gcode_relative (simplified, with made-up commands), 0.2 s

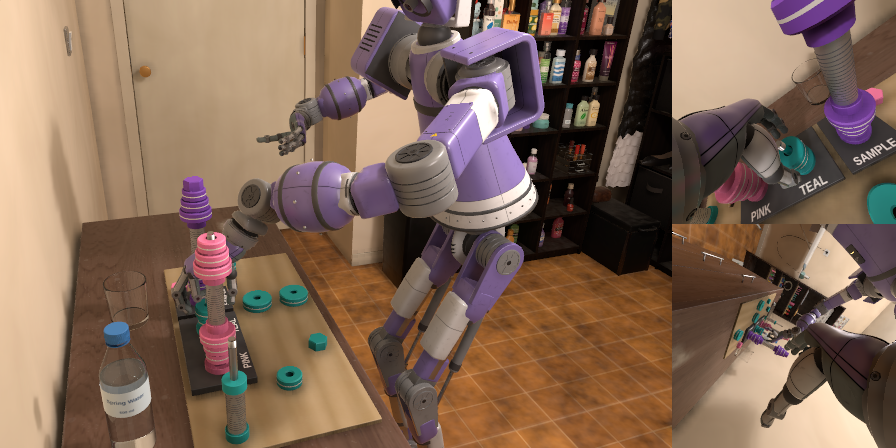R 329 -352 204, 94 30 -15, -30 95 0, 96, tips 15 -12 123, 21 106 124, 4 106 125, -13 107 122. L 578 197 88, 0 0 -100, -100 -1 0, 63, tips 15 -8 124, 24 -86 125, 6 -86 125, -10 -40 65. Base. Camera 666 1133 677, -30 -85 -42, -95 32 3

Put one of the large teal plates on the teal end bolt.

T2 G91 G1 X-8.2 Y-1.8 Z27.6 A0.0 B0.0 C-4.7 S72.1
T2 M100 (thumb) 0.1 0.9 0.0
T2 M100 (index) 0.1 -1.0 0.1
T2 M100 (middle) 0.0 -1.1 0.0
T2 M100 (ring) 0.0 -0.1 0.9
